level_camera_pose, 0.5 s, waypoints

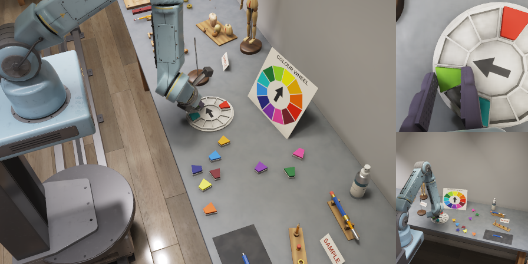R -58 895 908, 33 84 44, 80 0 -60, 29. Camera 1576, -5 75 66, 100 7 0
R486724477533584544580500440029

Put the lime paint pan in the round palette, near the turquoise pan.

R486725477533584544580500440044
